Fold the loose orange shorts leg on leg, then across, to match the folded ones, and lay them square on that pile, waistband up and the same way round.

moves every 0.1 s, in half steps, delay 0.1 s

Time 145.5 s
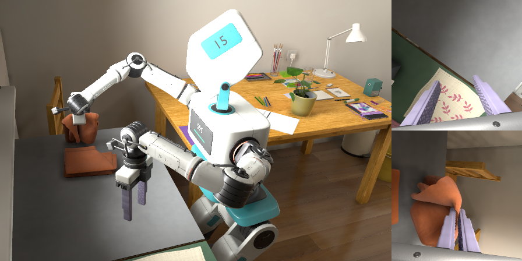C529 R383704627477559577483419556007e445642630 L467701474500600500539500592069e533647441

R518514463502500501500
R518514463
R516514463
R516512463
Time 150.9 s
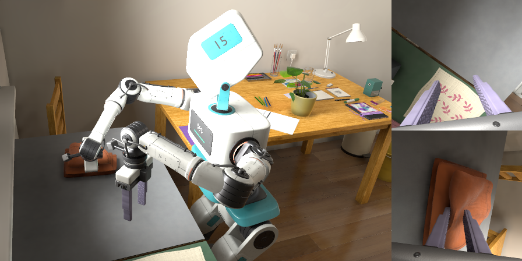C529 R406730578478568570480427565028e443656597 L467701474500600500539500592069e533647441

R507498478491500496500
R507498478489500497500
R506500476489500497500
R508498475489500499500
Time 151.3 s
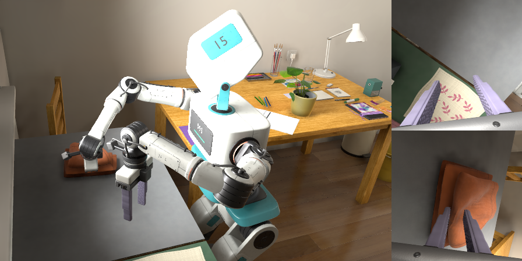C529 R408730573480574564478433571028e443655598 L467701474500600500539500592069e533647441

R508494475491500498500
R508490473489500497500
R508488473488500495500
R506482476488500495521
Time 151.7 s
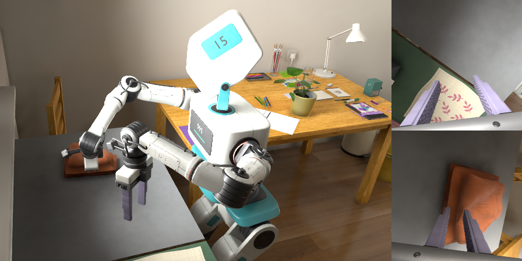C529 R409728568482579559477439575028e443654597 L467701474500600500539500592069e533647441

R505466486482500494500
R504448501474500494540
R502436510471502493540
R503438512471500491540
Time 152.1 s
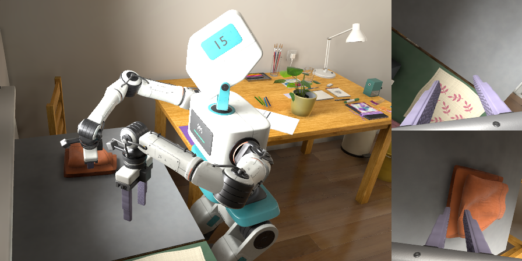C529 R410721565485587547474450583028e443649604 L467701474500600500539500592069e533647441

R498452523473500490540
R492464541475500492540
R489468548477500491537
R489468548477500491532
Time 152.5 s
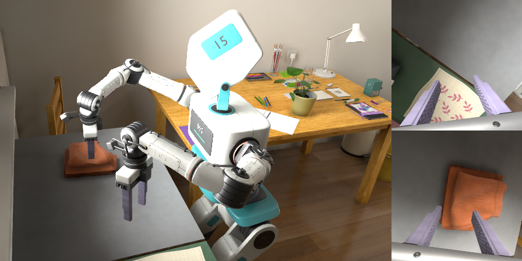C529 R410710570491596528472470591068e443644622 L467701474500600500539500592069e533648441

R491470548477500491500e514498581
R492470549477500491514
R490468550476502494500
R491472546478502493500
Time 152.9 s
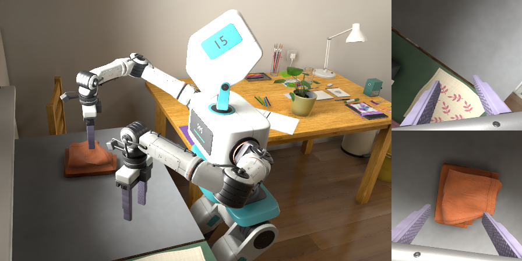C529 R408703581497599510470489595109e445644640 L467701474500600500539500592069e533647441

R495482528486500495500
hold
hold
hold
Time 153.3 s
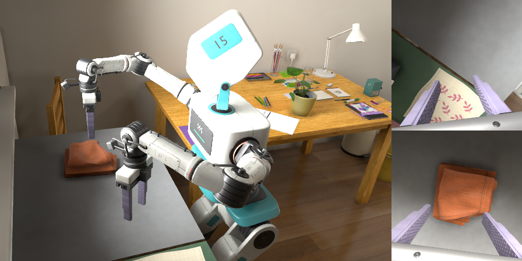C529 R406699587500600499470501596109e448646649 L467701474500600500539500592069e533647441

R506506515492508502497
R511510528484516502494
R513512536480520503500
R513512534480520503491
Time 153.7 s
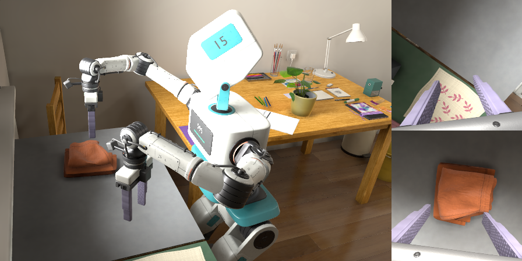C529 R408701591498600492478508597109e452650659 L467701474500600500540500592069e533647441

R513512534480518503500
R513510534478518503496
R515510533478520503500
R515512533480520503497
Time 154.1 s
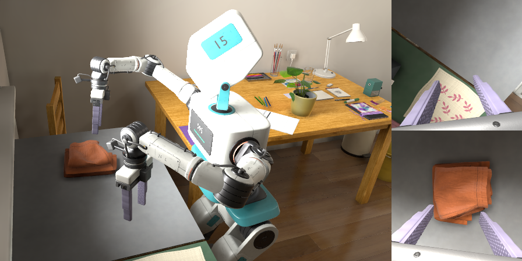C529 R410703598494597479490521597097e458655671 L467701474500600500539500592069e533647441

R513512534480518503500
R513512534480518503497
R513514534480518503500
R512514532480518503496
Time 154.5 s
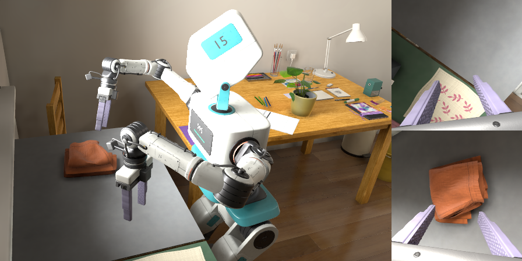C529 R413705605487593465503536593091e470664683 L467701474500600500539500592069e533647441

R509518529480518503500
R508520525480520503497
R505524521480520503500
R505524519480518503497
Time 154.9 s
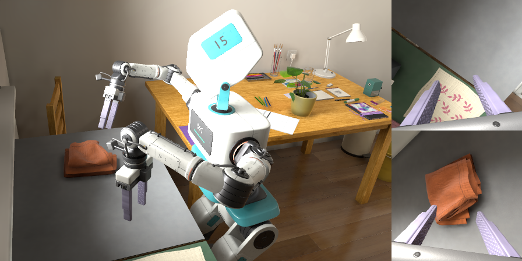C529 R416710612478585452517551584084e486675693 L467701474500600500539500592069e533647441

R505524519480518503500
R505526521480518503496
R505526521480518503500e560538510
R505524519480518503497
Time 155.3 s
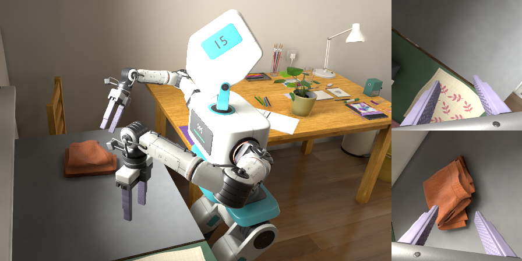C529 R416714616470578445525563574077e496680696 L467701474500600500539500592069e533647441

R503524520480520503500
R505526521480520503497
R505524519480518503500
R505522519482518502500
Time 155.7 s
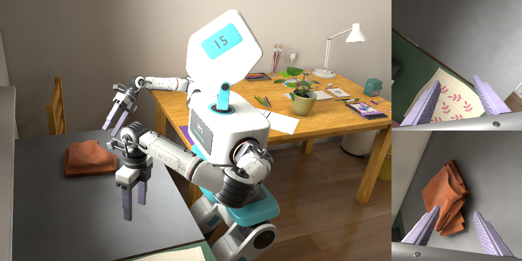C529 R417720620459568439533573559071e510688697 L467701474500600500539500592069e533647441

R503516512488512503500
R501506504
hold
hold
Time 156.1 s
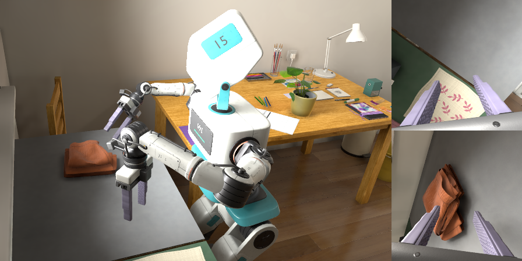C529 R418723623453561437536579549071e518691696 L467701474500600500539500592069e533647441

R498510492497502503489
R494520485493506506479
R494524483491510506500e516514496
R494524483491510506476
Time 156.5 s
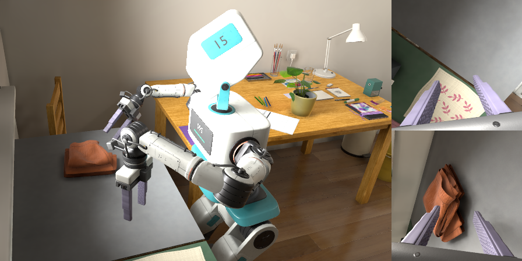C529 R417726621449558436536582545052e520693695 L467701474500600500539500592069e533647441

R493524481492508508500
R494524483492510508490
R494524483491510506500
R493524481491508506500
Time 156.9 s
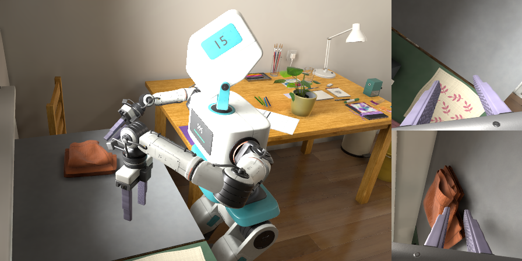C529 R416730617442551436534586538028e522694695 L467701474500600500539500592069e533647441

R490518484
R488510484499502502500
R486506485e469476508
R486506487500500500496e467472508
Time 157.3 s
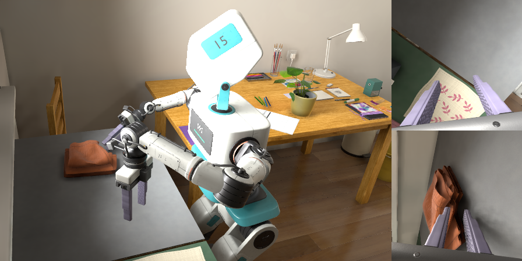C529 R414734614438547437533588533028e519694695 L467701474500600500539500592069e533647441

R489506490e472478505
R492504492500500500493e478482503
R492500492e480484503
R492500494500500500485e480486501
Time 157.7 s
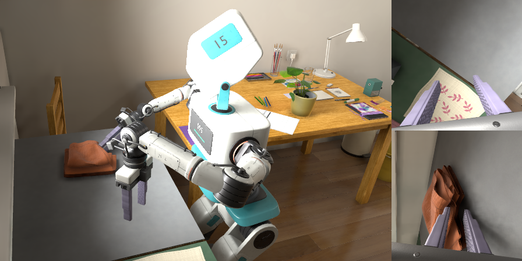C529 R411736611438547437533588533029e513689696 L467701474500600500540500592069e533647441

R495500495e484484502
R495498495500500500495e486486501
R494498493
R494498493500500500493
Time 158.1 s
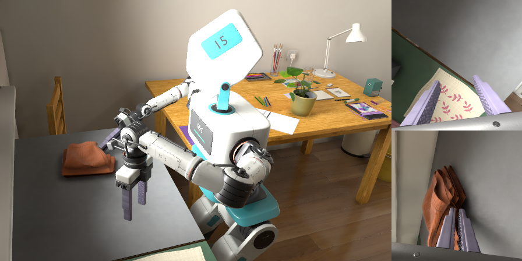C529 R410735610438547437533588533007e510685697 L467701474500600500539500592069e533647441

R495496495
R495496497
R497498497
hold
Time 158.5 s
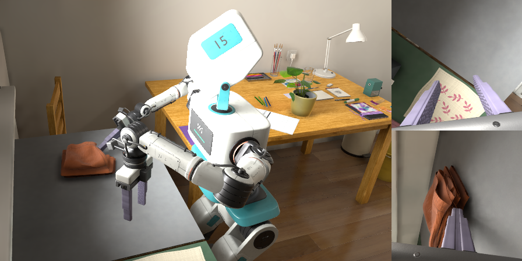C529 R409735609438547437533588533000e508685697 L467701474500600500539500592069e533647441

hold
hold
R511488512507502494510
R522478523515504486513
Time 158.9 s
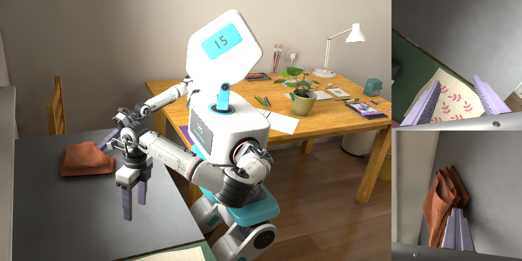C529 R409735609438547437533588533000e508685697 L467701474500600500539500592069e533647441

R519482518519504479500
R509490504521504476516
R503494495521504476500
R503494495521502476519
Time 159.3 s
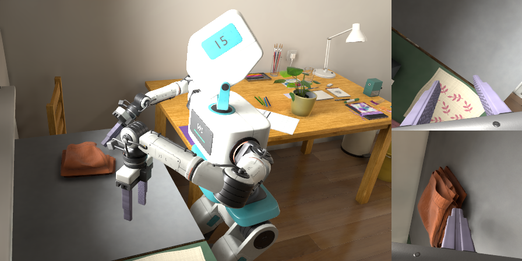C529 R412731612444563446545578543000e507684697 L467701474500600500539500592069e533647441

R503492497521502476500
R503492497521504476518
R503494495523504476500
R503494495523502476503
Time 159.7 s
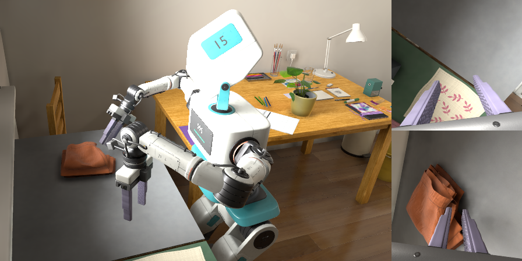C529 R413729611458581460561558554022e489677694 L467701474500600500539500592069e533647441

R503492497521502476500
R503492497521504476500
R503494495523504476500
R503494495523502476505
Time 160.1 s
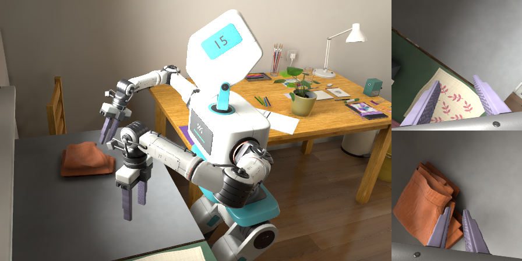C529 R414727610473593475571537560025e474670687 L467701474500600500539500592069e533647441

R503494497521502476500
R503494497519504479500e450462457
R503496497513502486500
hold
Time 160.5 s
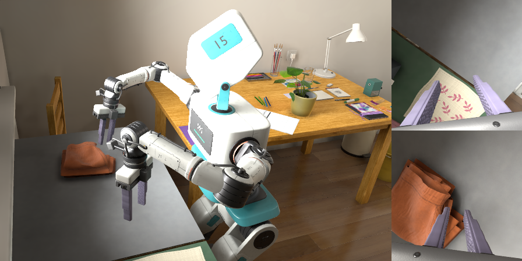C529 R415726609489599490576515563030e464663678 L467701474500600500539500592069e533647441

hold
hold
R498506499
R498512499
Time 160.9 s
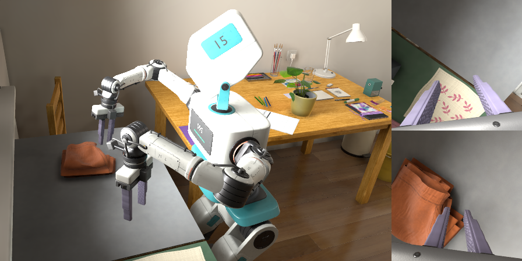C529 R415726609489599491576514563030e464663678 L467701474500600500540500592069e533647441

R498514499
R498514499
R497514497
R497514497
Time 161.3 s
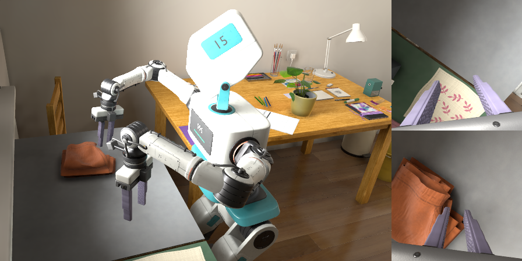C529 R414729609489599491576514563030e463663678 L467701474500600500539500592069e533647441

R498514499
R498514499
R495510495
R492504494500500500503
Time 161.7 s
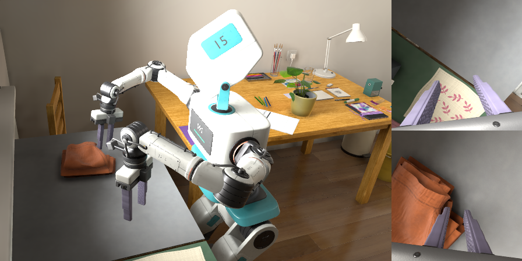C529 R414732608489599491576514563030e462664677 L467701474500600500539500592069e533647441

R492502494
R492502494500500500504
R492504492
R492504492
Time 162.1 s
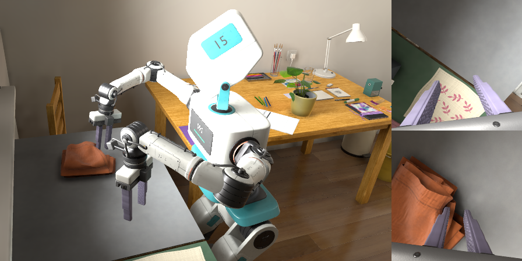C529 R412733607490599491576514563033e461663675 L467701474500600500539500592069e533647441

R495504495
R498506499
R498508500
R500508502
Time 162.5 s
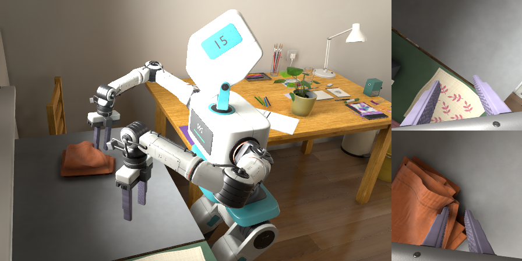C529 R411734606490599491576514563034e460663674 L467701474500600500539500592069e533647441

hold
hold
hold
R498504499499500502495
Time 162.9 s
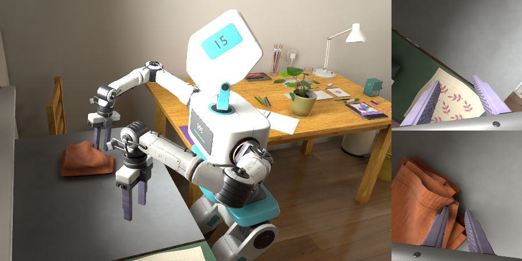C529 R411734606489599491576514563034e460664675 L467701474500600500539500592069e533647441

R495504497495500505490
R495504497494500508500
R495504497494500508485
R495504497493500506500
